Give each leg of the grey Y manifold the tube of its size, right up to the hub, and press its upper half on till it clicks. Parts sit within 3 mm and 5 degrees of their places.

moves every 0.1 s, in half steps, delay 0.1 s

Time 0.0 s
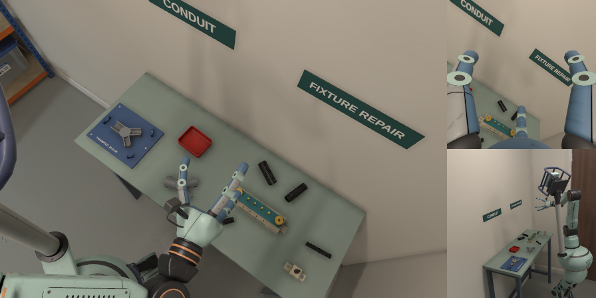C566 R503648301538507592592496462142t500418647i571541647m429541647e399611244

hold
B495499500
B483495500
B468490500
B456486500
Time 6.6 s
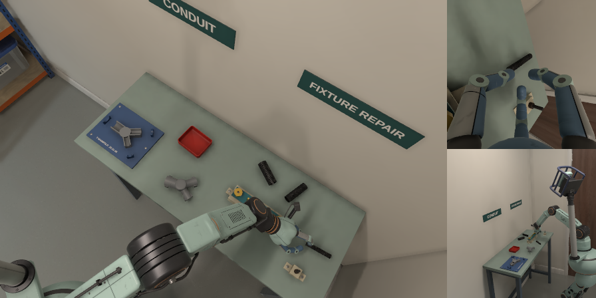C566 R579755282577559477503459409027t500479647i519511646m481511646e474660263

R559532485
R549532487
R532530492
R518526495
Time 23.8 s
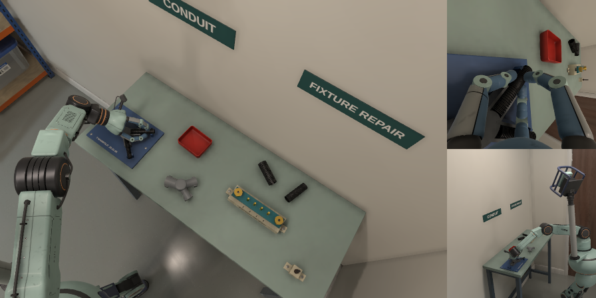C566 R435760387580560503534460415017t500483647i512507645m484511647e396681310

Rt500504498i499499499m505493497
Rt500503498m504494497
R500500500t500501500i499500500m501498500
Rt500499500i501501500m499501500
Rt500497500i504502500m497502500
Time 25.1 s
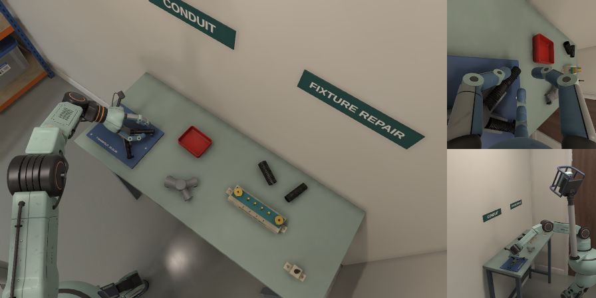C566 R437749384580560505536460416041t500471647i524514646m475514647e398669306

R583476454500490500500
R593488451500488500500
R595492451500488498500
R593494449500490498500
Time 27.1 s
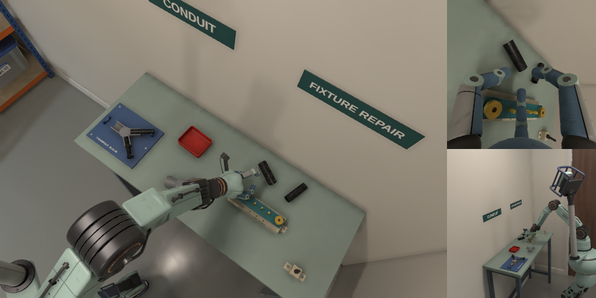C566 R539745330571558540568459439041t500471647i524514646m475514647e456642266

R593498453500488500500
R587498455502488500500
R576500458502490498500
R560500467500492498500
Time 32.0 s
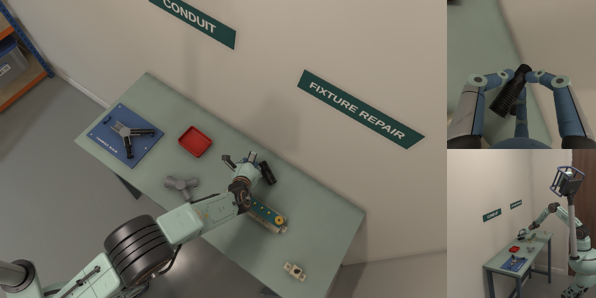C566 R532745352527557577591459499024t500478646i513508643m481511646e465650265

R401498547502464502500
R401500545502466500500
R403500545500466500500
R403500545500466502500
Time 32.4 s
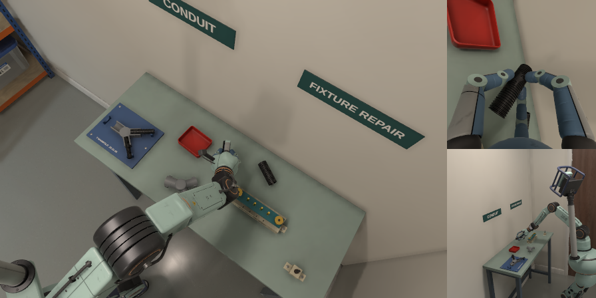C566 R510745362507557582588459522024t500478646i513508643m481511646e461648268

R405500547500466502500
R405500547500466500500i501500501m505491497
R405500545500466500500
R403500545500466500500i499499500m505492497
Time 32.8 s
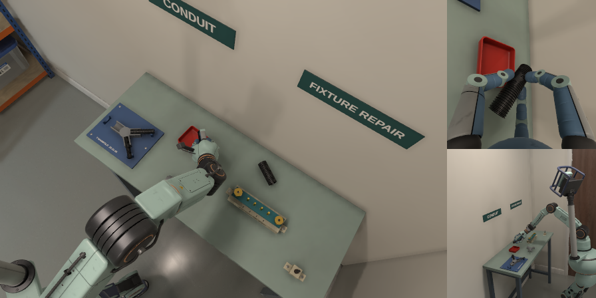C566 R489745372486557581580459543024t500478646i513508643m481511646e456649274

R403502545500466500500
R403504545500466502500
R403502547502466502500
R407502547502466500500
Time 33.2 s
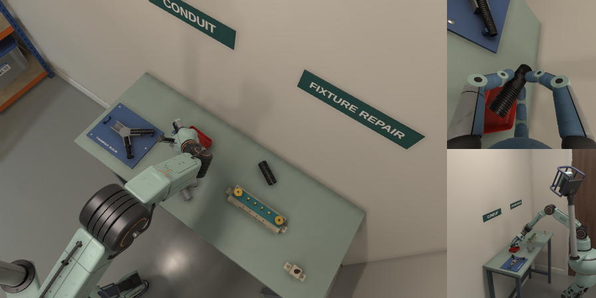C566 R464745383463558573565459565024t500478646i513508644m480511646e450654283

R405504547500466500500
R403506547500466500500
R403506547500468500500
R407506545500468502500
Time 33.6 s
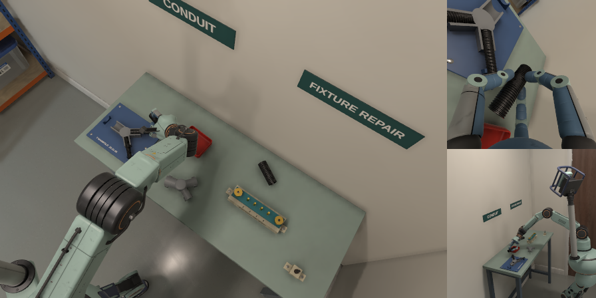C566 R442746393446558561546459579024t500478646i513508644m480511646e444661292

R414508541502470502500
R426510534502474500500
R447508525500482500500
R469504516500490500500
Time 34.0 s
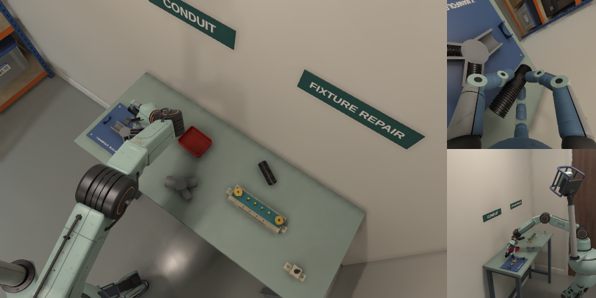C566 R426748400435558550530459586024t500478646i513508644m480511646e439670298

hold
hold
hold
R500500500
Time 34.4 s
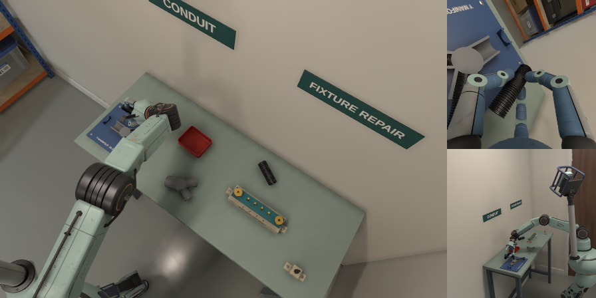C566 R422748402433558547526459588024t500478646i513508644m480511646e437673300

R492502500
R478502497
R458504492
R439508487500502500500i499499499m506493496
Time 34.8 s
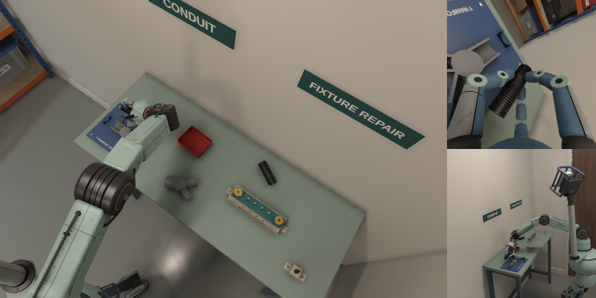C566 R420749402433558547526459587024t500478646i513508644m480511646e437672300

R427514484
R425524484500502502500
R439532487
R458542490
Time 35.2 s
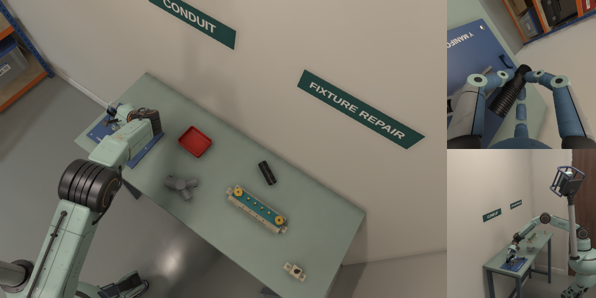C566 R405752399433557548528459587023t500478646i513507643m480511646e430666300

R480538493
R496528496
R504514498
R504506498
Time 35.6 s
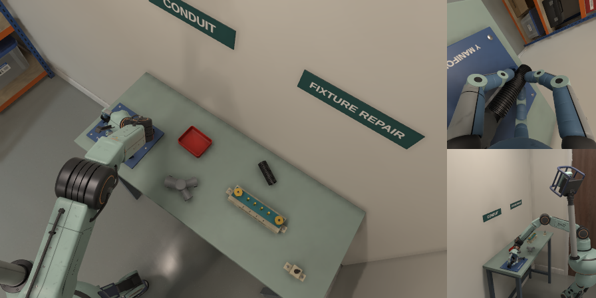C566 R399760397433557548528459587023t500478646i513507643m480511646e428668302

hold
hold
Rt500504499m504495498
R500500502t500501500i499500500m501498500
Rt500499500i501501500m499500500
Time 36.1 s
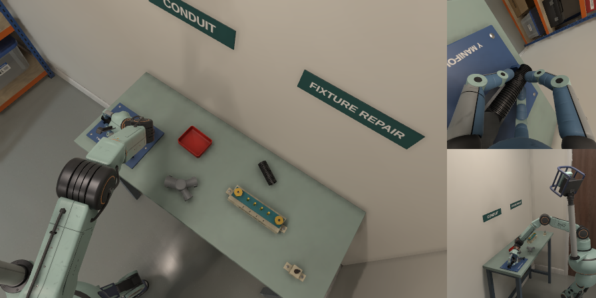C566 R399760397433557548528459587024t500477646i513507643m481511646e428669302

Rt500497500i503502500m497502500
Rt500495500i505503501m495502500
R502496500t500486500i515509502m488507500
R504480496502502498500t500488500i515509503
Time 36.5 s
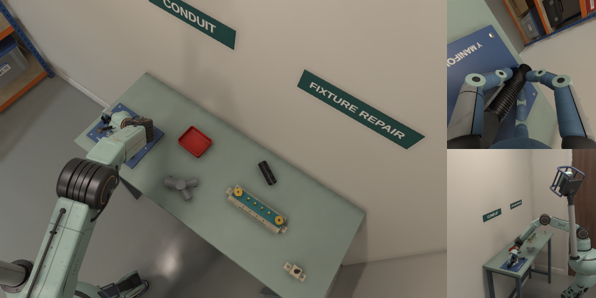C566 R399760397433557548528459587030t500474646i515509644m478512646e428669302

R506462492504504498500t500493500i512507502
R515452487504508496500i507504501
R523454479504514494500
R534468470503520490500
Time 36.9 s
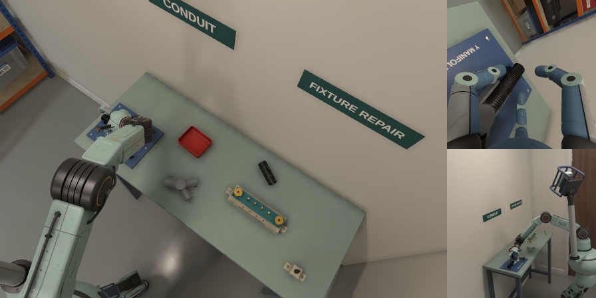C566 R401753395436557551530457585056t500463647i530517646m468518646e428662299

R540488460501526486500
R544496456499528482500
R546496456497528480500
R546496458495526478500
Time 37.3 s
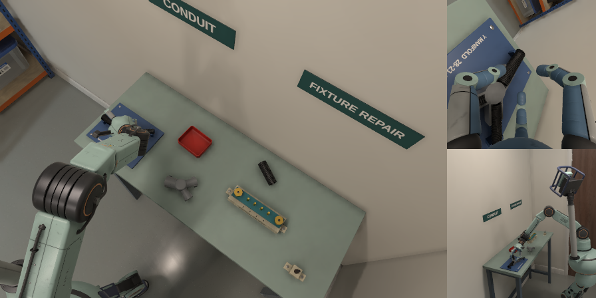C566 R412749387455562564542451577058t500463647i531518646m468518646e428645288

R544498456493524476500
R544498456491522475500
R547496454487522473500
R548496457485522473500
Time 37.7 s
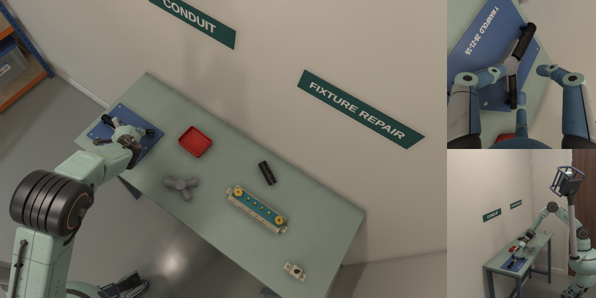C566 R423749377479571567546447571058t500463647i532518646m468518646e426636280

R548496457485520475500
R549498455481520477500
R551496455479520479500
R550496457479518481500
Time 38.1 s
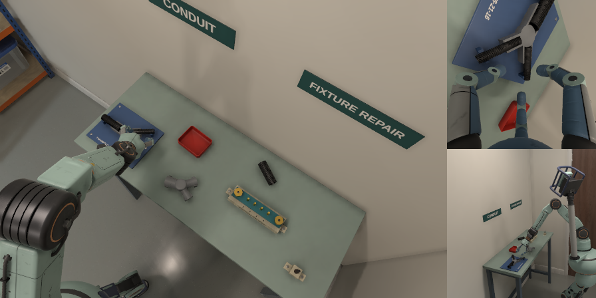C566 R433748368500580560547447571058t500463647i532518646m468518646e424631276

R550496459477518485500
R552496459473518488500
R555498455470518492500
R557496455472520496500
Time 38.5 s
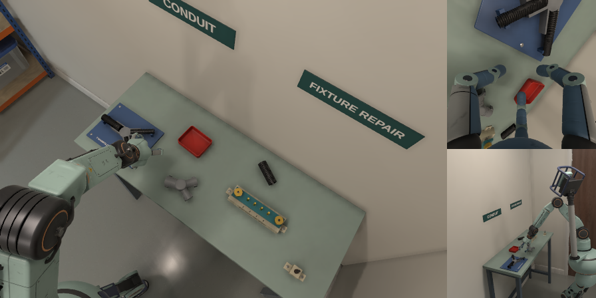C566 R444747358517588544551454573058t500463647i532518646m468518646e424628272

R557494455472520500500
R557496455472520506500
R556496457473520511500
R556496457477520515500
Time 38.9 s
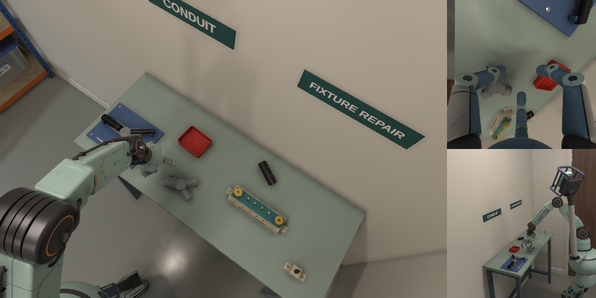C566 R457747347521595522562470573058t500463647i532518646m468518646e427629271

R554498459479518519500
R548498463483516521500
R542498468487514521500
R531500476491510518500
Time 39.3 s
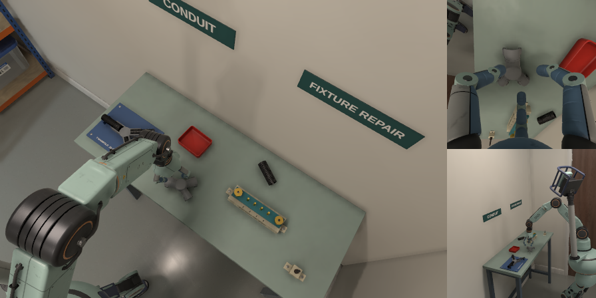C566 R468746337509599505574490567058t500463647i532518646m468518646e434631271

R519500485495506510500
hold
hold
R500500500500500500500
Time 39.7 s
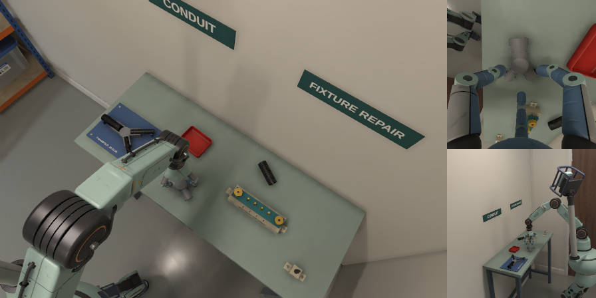C566 R472746333500600500578500563058t500463647i532518646m468518646e439633271

hold
R500502500
R500518498
R500536496
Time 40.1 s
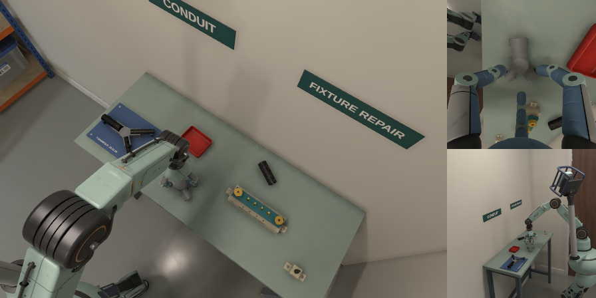C566 R472746333500600500578500563058t500463647i532518646m468518646e439633271

R500554496500498500500
R500560496
R500554496
R500538498
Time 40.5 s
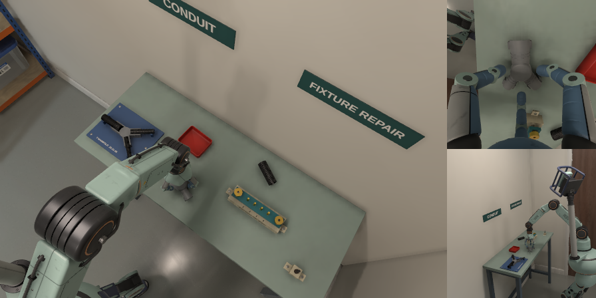C566 R472757332500600500577500563058t500463647i532518646m468518646e441638275

R500522500
hold
hold
hold
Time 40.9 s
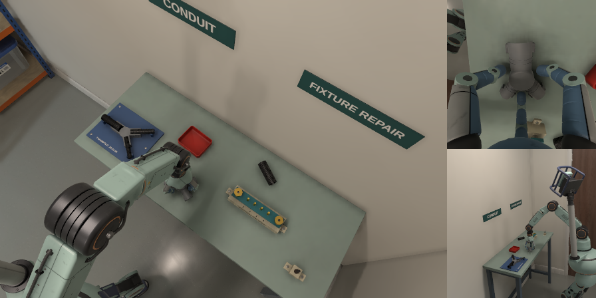C566 R472762332500600500577500563058t500463647i532518646m468518646e442640277

Rt500512500i490494500m510495500
hold
Rt500512500i490494500m510494500
Rt500503499i497498499m502498499
Rt500506497i492496496m507496497
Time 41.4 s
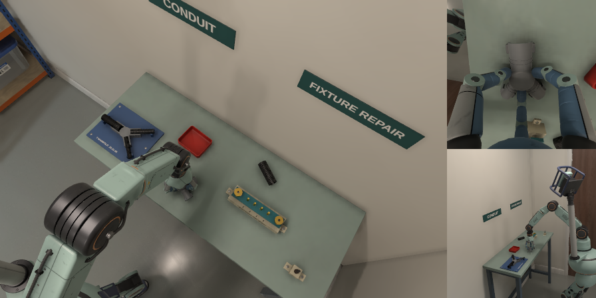C566 R472762332500600500577500563039t500473647i524514647m476514646e442640277

Rt500510495i487492493m513492494
R500490500t500511496i486492494m515492494
R500472500
R489456509500502500500
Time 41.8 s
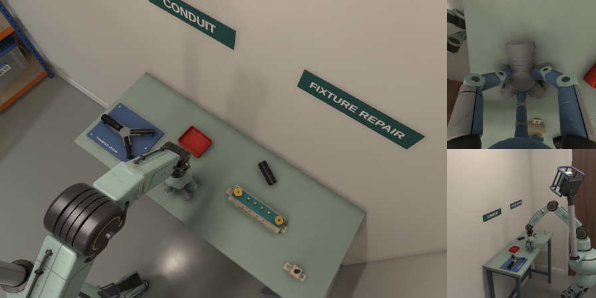C566 R472761332500600500577500563036t500475646i523513646m476514646e442640276

R473448525500504500500
R454458544500506500500
R434476563500510502500
R424490572500510502500
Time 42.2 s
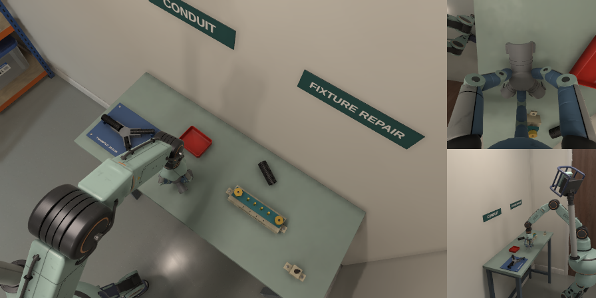C566 R465751339500600500580500560036t500475646i523513646m477514646e436637277

R422494574500510500500
R422492572500512500500
R422492572500512500500
R422492572500510500500
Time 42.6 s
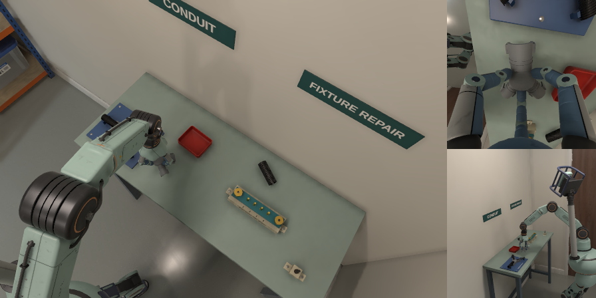C566 R450749353500600500584500554036t500475646i523513646m477514646e430640283

R420492574500510502500
R422494572500510502500
R424494572502510500500
R424492570502510500500
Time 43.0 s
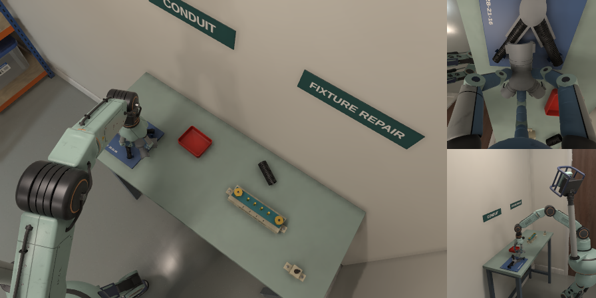C566 R430747371500600499589500546036t500475646i523513646m477514646e419650295

R428494564502510500500
R445504551500508500500
R468520530500506500500
R487524513
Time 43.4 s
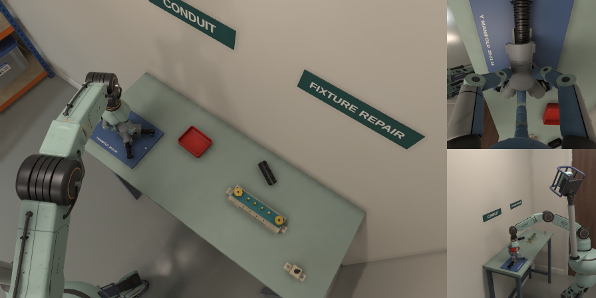C566 R418747383500600499592500540036t500475646i523513646m477514646e413659301

hold
R500502500
hold
hold
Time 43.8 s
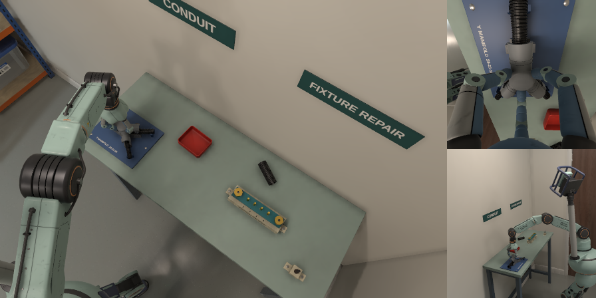C566 R416750385500600500592500539036t500475646i523513646m477514646e412661302

R500510500498502498500
R498522500496502494500
R498524500
R498520500498500498500
